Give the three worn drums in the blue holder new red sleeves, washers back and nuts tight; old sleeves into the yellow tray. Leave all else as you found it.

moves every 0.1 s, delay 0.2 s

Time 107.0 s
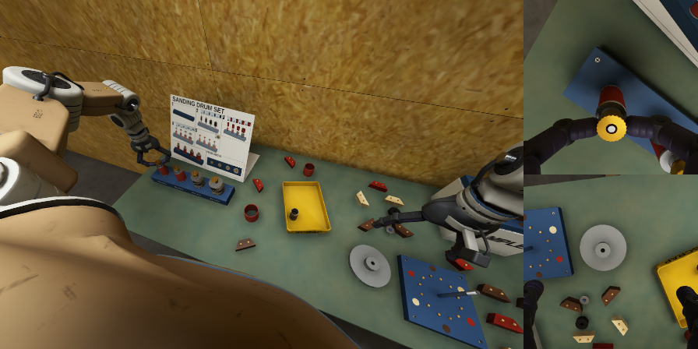C551 R584598284500600500412500547126t500426646i500574647e617518245 L389639376500600499597500526019t500519629i500483630e398542328 E528551

hold
hold
Lt500496498i500508496
Lt500499500i500501500
Lt500502500i500498500
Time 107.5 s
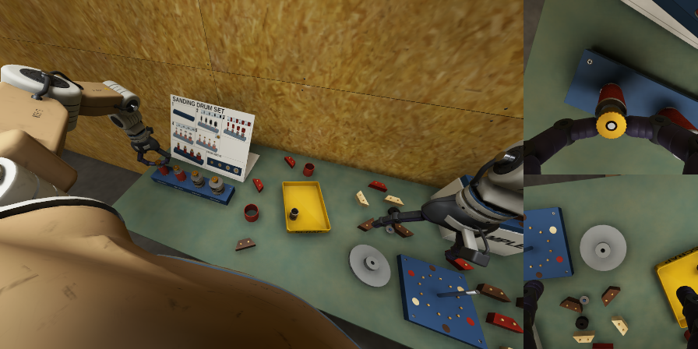C551 R583598284500600500412500547126t500426646i500574647e617518245 L389639376500600500599500513019t500519629i500483630e398541328 E528551

Lt500504500i500497500
Lt500509501i500491500
Lt500511500i500488499
Lt500507500
Li500495500
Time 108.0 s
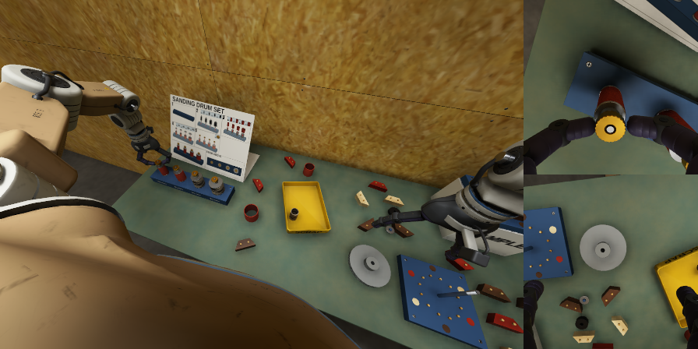C551 R583598284500600500412500547126t500426646i500574647e617518245 L389639376500600500599500513026t500522629i500480631e398541328 E528551

L500492497500500500500i500499500
L501482497500502500500
L505476497500505500500
L513478494500510500500
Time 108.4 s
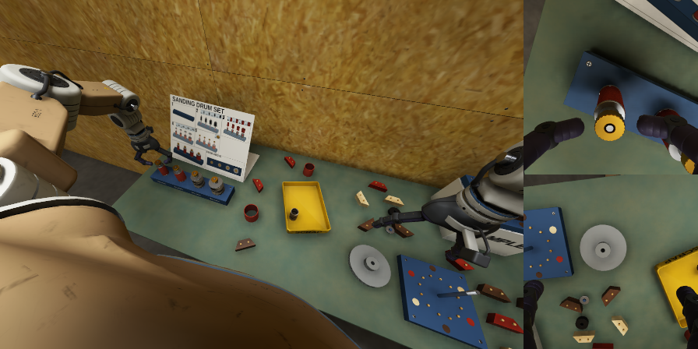C551 R583598284500600500412500547126t500426646i500574647e617518245 L389638376500600500599500513045t500531630i500469630e398540327 E528551

L521484490500514500500
L529492488500516500500
L533497486499518500500
L534498486499518500500
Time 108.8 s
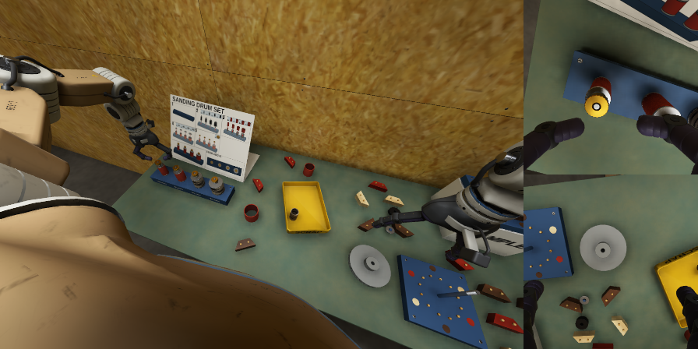C551 R583598284500600500412500547126t500426646i500574647e617518245 L394630374500600500600500500045t500531630i500469630e394535325 E528551

L535498487500519500500
L535498486500519500500
L534498486500518499500
L535498486500519499500
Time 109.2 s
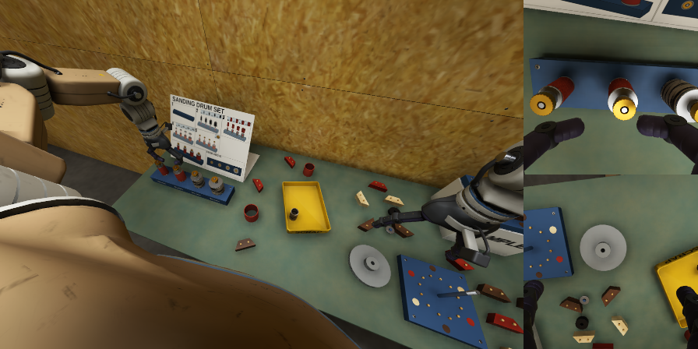C551 R583598284500600500412500547126t500426646i500574647e617518245 L407630370499600500597501476045t500531630i500469630e393533324 E528551

L534499486499518499500
L533500487499517500500
L528505489500515500500
L517513492500510499500
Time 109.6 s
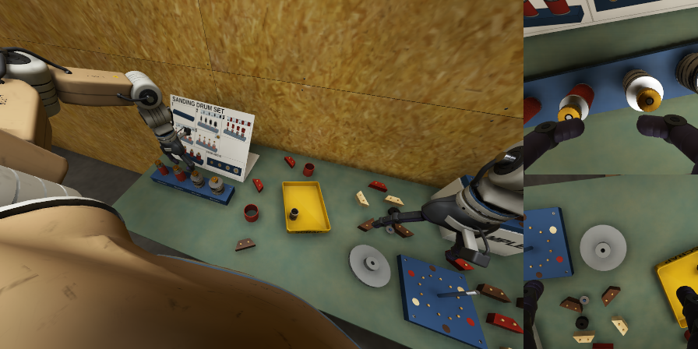C551 R583598284500600500412500547126t500426646i500574647e617518245 L423630364500600500585500447045t500531630i500469630e395532326 E528551

L508517495
L503516498
L501511498500500500500
L500504498
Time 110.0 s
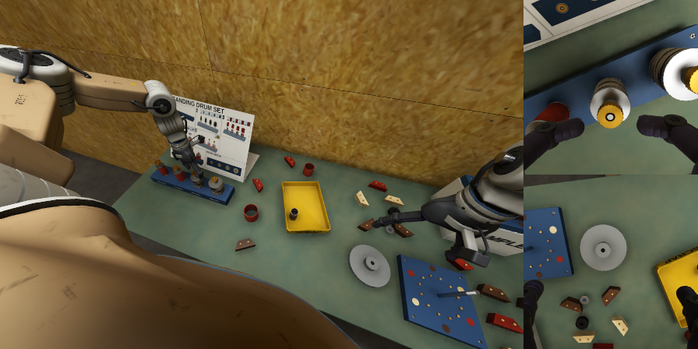C551 R583598284500600500412500547126t500426646i500574647e617518245 L431635361500600500576500435045t500531630i500469630e400534329 E528551

hold
hold
hold
L500499499
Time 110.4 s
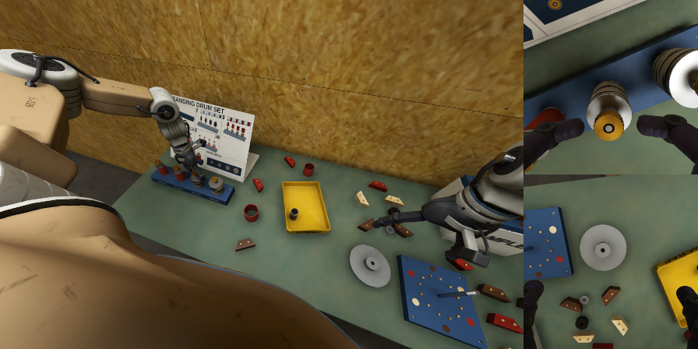C551 R583598284500600500412500547126t500426646i500574647e617518245 L432638361500600499576500435045t500531630i500469630e401536330 E528551

L500499500t500493500i500505500
hold
L500498499i500505500
Lt500498500i500505500
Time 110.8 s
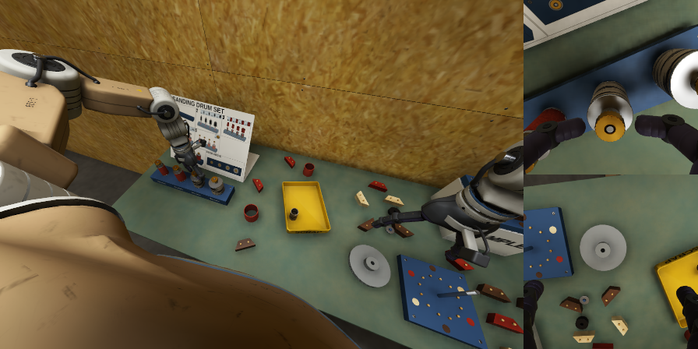C551 R583598284500600500412500547126t500426646i500574647e617518245 L432639361500600499576500435039t500527630i500472630e401536330 E528551

Lt500498500i500504500
Li500504500
Lt500503500i500504500
Li500504500
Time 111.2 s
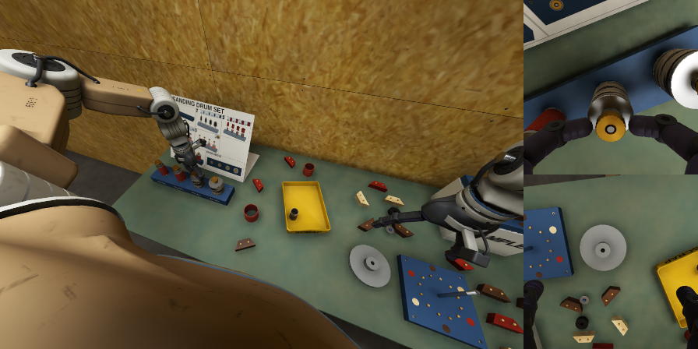C551 R583598284500600500412500547126t500426646i500574647e617518245 L431639361500600500576500435029t500523630i500477630e401536330 E528551

Li500504500
Li500504500
Lt500497500i500501500
Lt500494498i500505497
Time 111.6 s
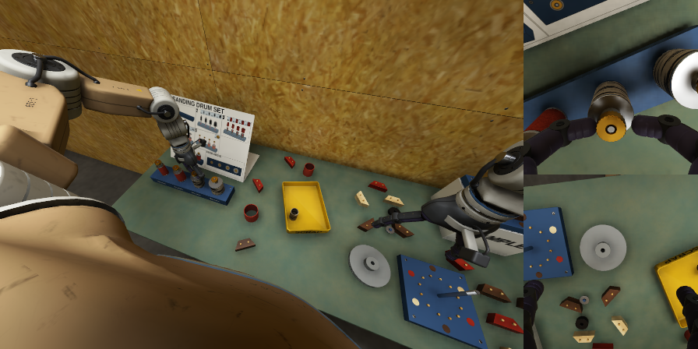C551 R583598284500600500412500547126t500426646i500574647e617518245 L431639361500600500576500435029t500526630i500481630e401536330 E528551

Lt500491497i500510495
Lt500491497i500512494
L500498498500497500500
L500498498501478500500t500492497i500513494
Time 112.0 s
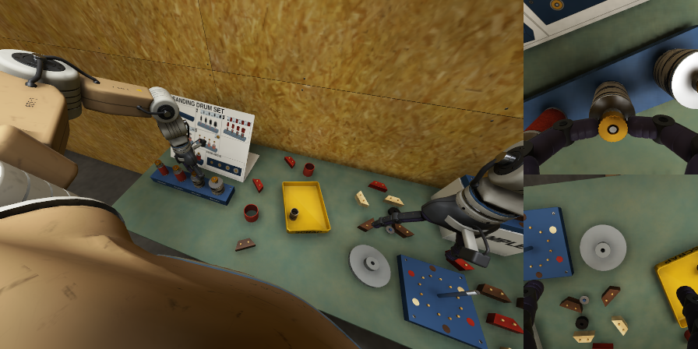C551 R583598284500600500412500547126t500426646i500574647e617518245 L431639361500600499576500435021t500521629i500484629e401536330 E528551

L500498498501457500500t500492497
L501498499500447500500t500492497
L501498499500444500500
L501498499500443500500
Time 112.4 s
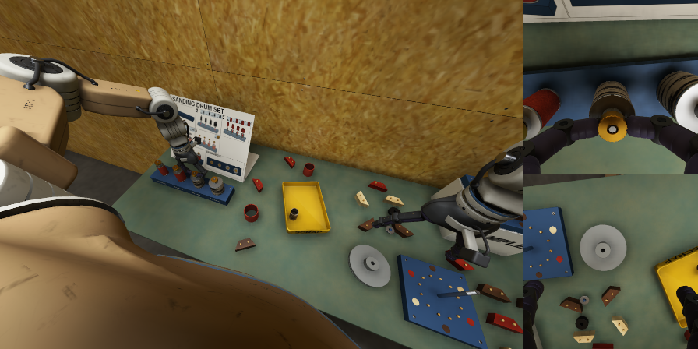C551 R583598284500600500412500547126t500426646i500574647e617518245 L431639361500600500596500471019t500520629i500484629e400537329 E528551

L501498498500444500500
L500498498500444500500e501503501
L500498499500444500500
L501498499500444500500
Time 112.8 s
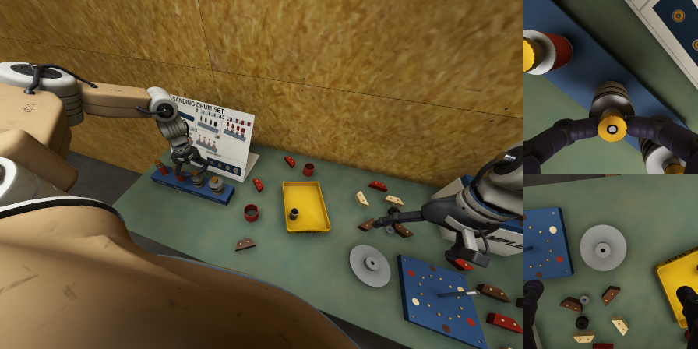C551 R583598284500600500412500547126t500426646i500574647e617518245 L431639361500600500586500551019t500520629i500484630e399539329 E528551

L501498499500444501500
L500498499500443501500
L500498499500443500500
L500498499500444500500e502501501
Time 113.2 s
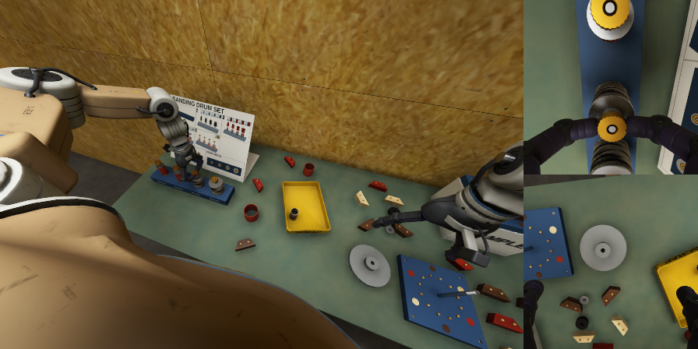C551 R583598284500600500412500547126t500426646i500574647e617518245 L431638361500600500521500598019t500520629i500483630e399541328 E528551

L500498498500445500500
L500498499500444500500
L500498498500444500500
L500498498500444500500
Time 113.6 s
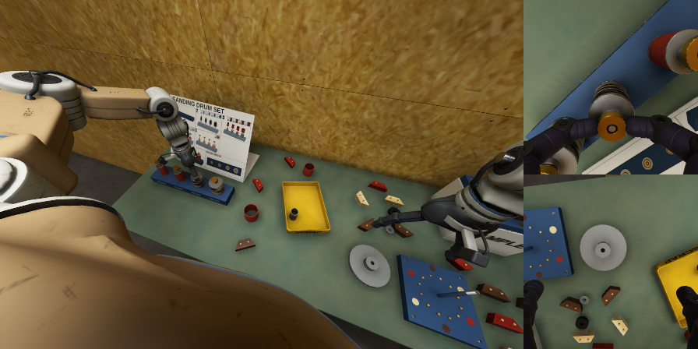C551 R583598284500600500412500547126t500426646i500574647e617518245 L431639361500600500442500581019t500520629i500483630e398542328 E528551

L500498499500445500500
L500498499500444500500
L500499498500444500500e502501501
L500498498500444500500
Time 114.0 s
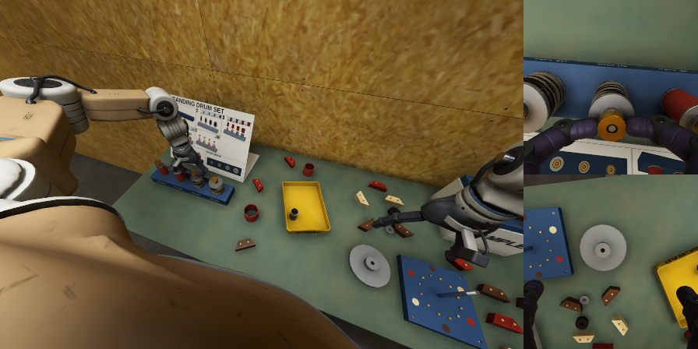C551 R583598284500600500412500547126t500426646i500574647e617518245 L431638361500600500401500512019t500520629i500483630e398544327 E528551

L500498498500444500500
L500498498500443500500
L500498498500445500500
L500498498500445500500
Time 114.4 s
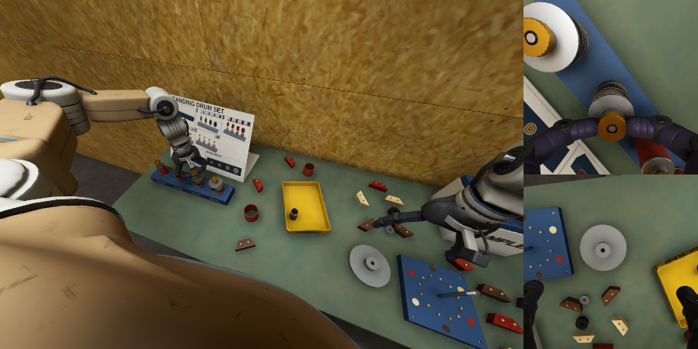C551 R583598284500600500412500547126t500426646i500574647e617518245 L431638361500600500425500434019t500519629i500483630e398545327 E528551

L500498498500443500500t500494497i500511495
L500498498501443500500t500498499i500504499e501500501
L501498498501452500500t500501500i500499500
L501498498500490500500t500503500i500497500
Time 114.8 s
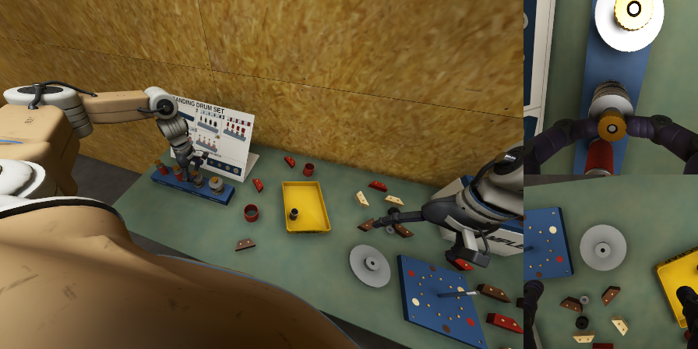C551 R583598284500600500412500547126t500426646i500574647e617518245 L431638361500600499487499401019t500520629i500483630e398547327 E528551

L500499498500531500500t500505500i500496499
L500499499500552500500t500506500i500493500
L501498499500555500500t500503500i500493500
L501498499500556500500i500496500
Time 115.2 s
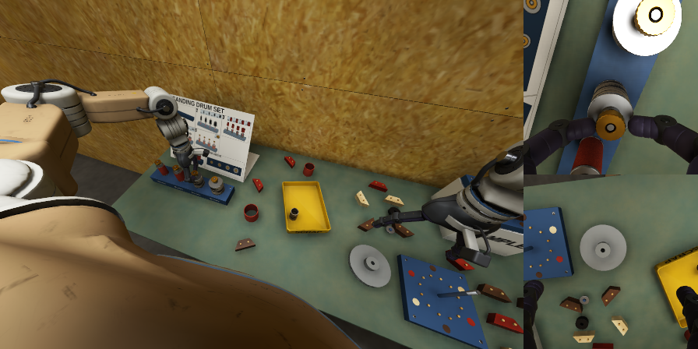C551 R583598284500600500412500547126t500426646i500574647e617518245 L431638361500600500494500400028t500524629i500479630e397546327 E528551

L501498498500556500500i500499500
L501498498500556500500
L500498498500556500500e504495504
L500498499500555500500
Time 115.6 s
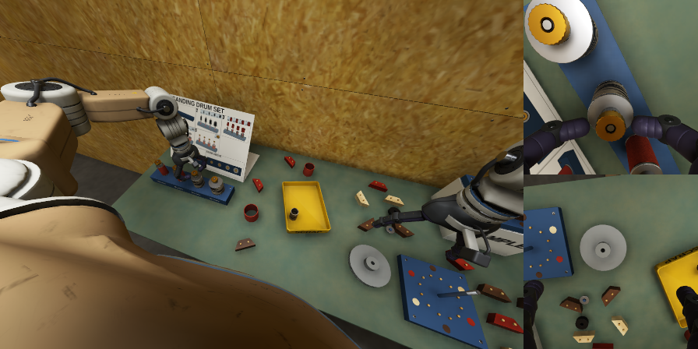C551 R583598284500600500412500547126t500426646i500574647e617518245 L431638361500600500422500438035t500526629i500474630e398546327 E528551

L500498499500556500500
L500498498500555500500
L501498498500556500500
L501498499500555500500
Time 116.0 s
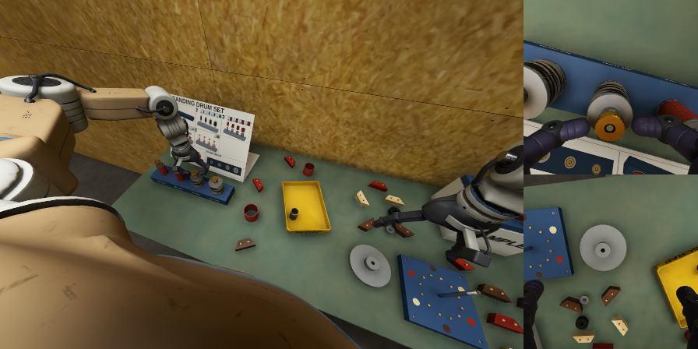C551 R583598284500600500412500547126t500426646i500574647e617518245 L431638361500600500401500515035t500526629i500474630e398543327 E528551

L501499499500557500500e504494502
L500498499500556500500
L500498498501556500500
L500498498501556500500
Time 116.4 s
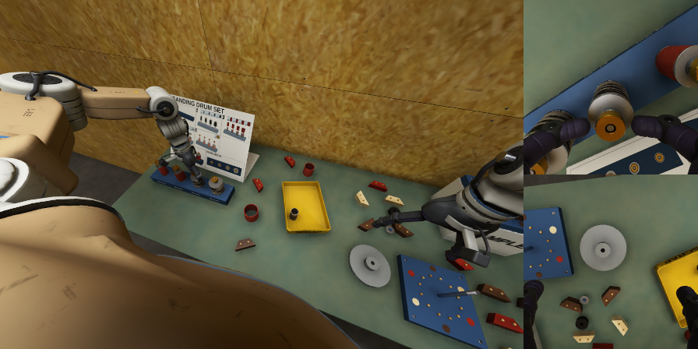C551 R583598284500600500412500547126t500426646i500574647e617518245 L431639361500600500444500583035t500526629i500474630e398543328 E528551

L500498498500555500500
L501498498500556500500
L501499499500556500500e505494503
L500499499500557500500
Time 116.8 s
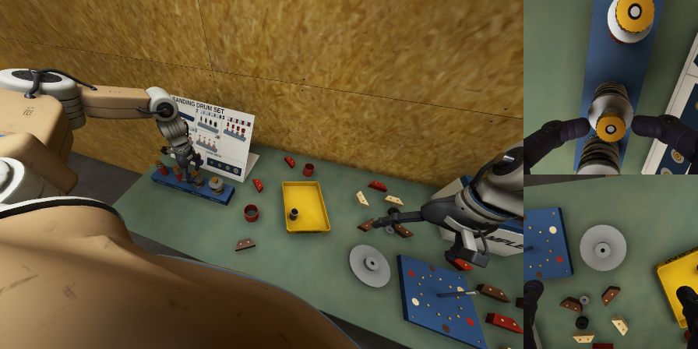C551 R583598284500600500412500547126t500426646i500574647e617518245 L431639361500600500523500597035t500526629i500474630e399541328 E528551

L500498499500556500500
L500498498500555500500
L501498498501555500500
L501498498501555500500
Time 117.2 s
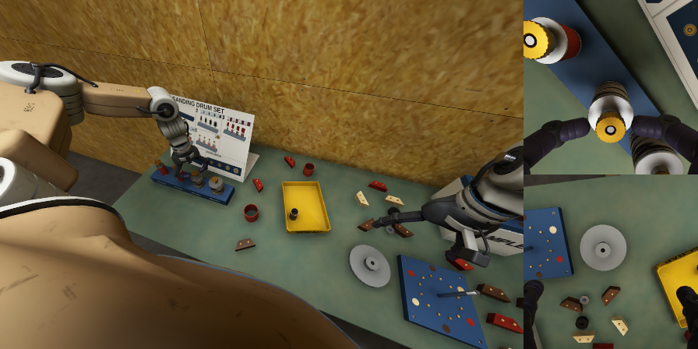C551 R583598284500600500412500547126t500426646i500574647e617518245 L431638361500600499582500557035t500526629i500474630e399539329 E528551

L500498498500555500500t500495500i500505500
L500498499500555500500e505494503
L500498499500552500500
L500498499500533500500t500498501i500505501
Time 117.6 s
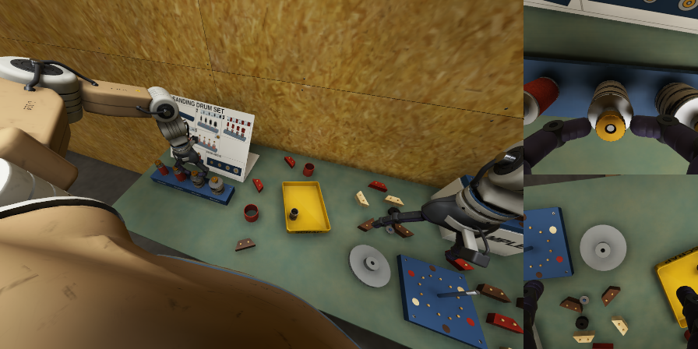C551 R583598284500600500412500547126t500426646i500574647e617518245 L431638361500600500595500469030t500523629i500477630e400538329 E528551

L501498498500512500500
Lt500500501i500505500
Lt500500499i500503498
Lt500497498i500508496
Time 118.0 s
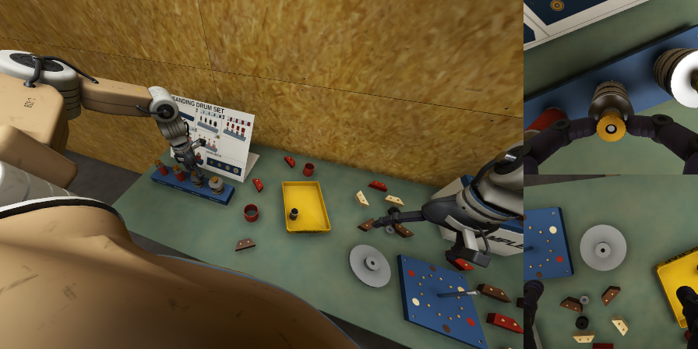C551 R583598284500600500412500547126t500426646i500574647e617518245 L431638361500600500575500434023t500521630i500481631e401536330 E528551

Lt500493496i500512494
Lt500492496i500513493
Lt500491496i500514494
Lt500491496
hold
Li500514493
hold
L500498498500488500500t500492496i500513493
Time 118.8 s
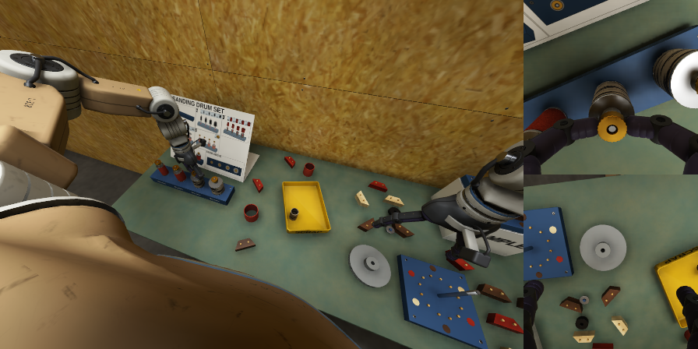C551 R583598284500600500412500547126t500426646i500574647e617518245 L431638361500600500576500435019t500520630i500483630e401536330 E528551

L500498498500466500500i500512494
L501498498500450500500t500493497
L501498498500444500500i500511495
L501498498500444500500e501502500
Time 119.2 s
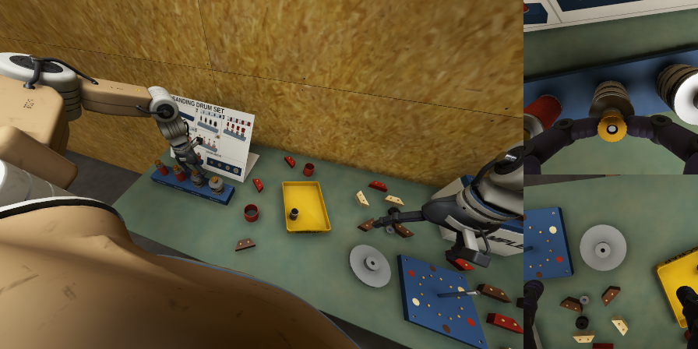C551 R583598284500600500412500547126t500426646i500574647e617518245 L431638361500600500593500462019t500520630i500483630e400537329 E528551

L500498498500444500500
L500498499500445500500t500494497
L500498499500444501500
L501498498500444501500
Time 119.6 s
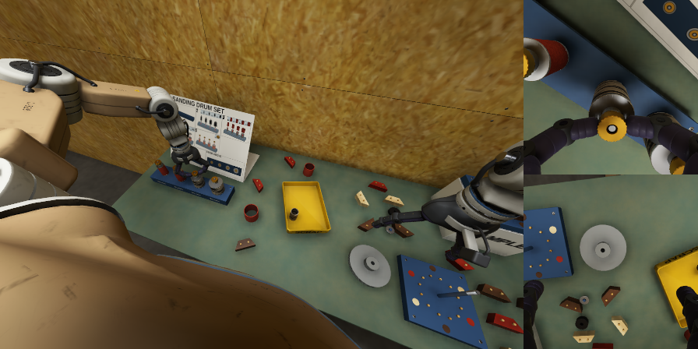C551 R583598284500600500412500547126t500426646i500574647e617518245 L432638361500600499595500533020t500520630i500483631e400538329 E528551

L501498498500445500500
L500498499501445500500
L500498499500445500500e501502500
L501498498500443500500
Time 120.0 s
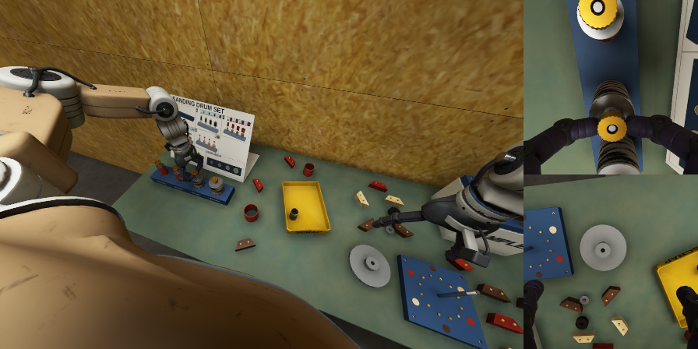C551 R583598284500600500412500547126t500426646i500574647e617518245 L431638361500600500530500595020t500520630i500483631e399541328 E528551

L501498499500444500500
L500498498500445500500
L500498499500445500500
L500498498500444500500
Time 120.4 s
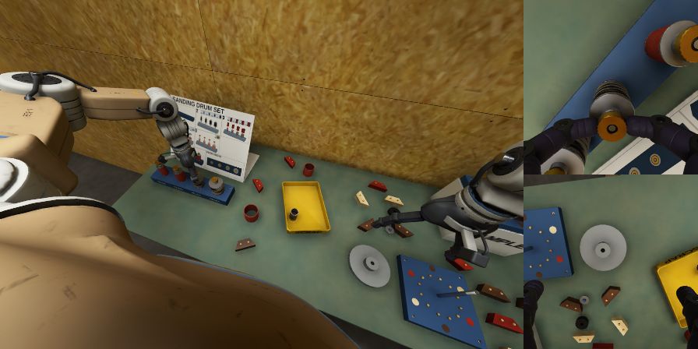C551 R583598284500600500412500547126t500426646i500574647e617518245 L432638361500600500450500587020t500520630i500483631e398542328 E528551

L500498498500444500500e502501501
L500498498500444500500
L500498498500444500500
L500498498500445500500
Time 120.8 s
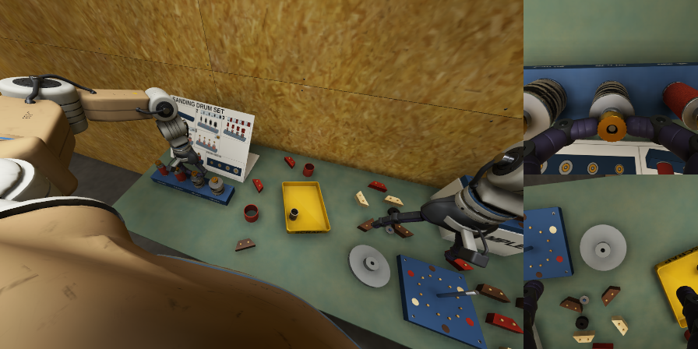C551 R583599284500600500412500547126t500426646i500574647e617519245 L432639361500600500402500521020t500520630i500483631e398544327 E528551

L500498498500444500500
L500498498500444500500
L500498498500445500500
L500498498500444500500e502502501
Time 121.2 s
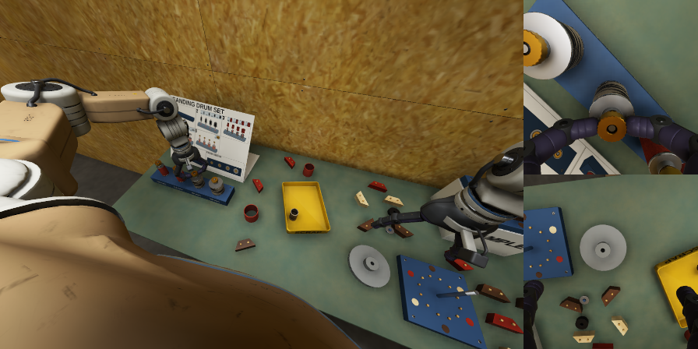C551 R583599284500600500412500547126t500426646i500574647e617519245 L432639361500600500418500443020t500520630i500483631e397546327 E528551

L500498498500443500500
L500498497500444500500t500497499i500505498
L500498497500445500500t500500501i500501500
L500498498500469500500t500502500i500498500
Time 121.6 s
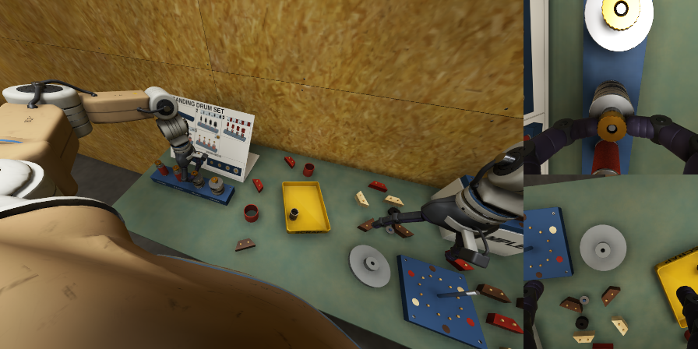C551 R583598284500600500412500547126t500426646i500574647e617518245 L431638361500600500487500401020t500520630i500483631e398546327 E528551

L501499498500513500500t500504500i500497500
L501499498501545500500t500507500i500493499e502495502
L501498498501556499500t500504500i500493499
L500498499500556500500
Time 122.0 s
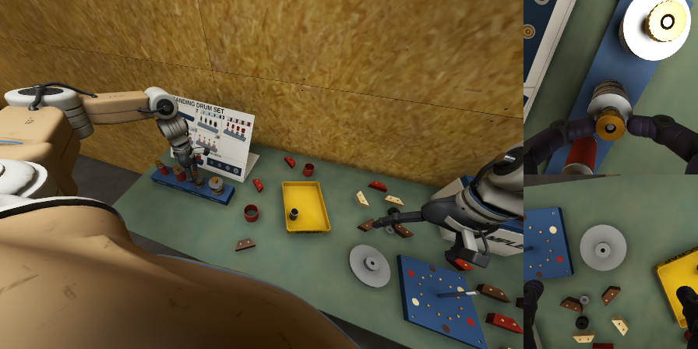C551 R583598284500600500412500547126t500426646i500574647e617518245 L431638361500600500505500400027t500523630i500479631e397548327 E528551

L500498499500555500500i500499500
L501498499500556500500
L501498498500556500500
L501498498500556500500
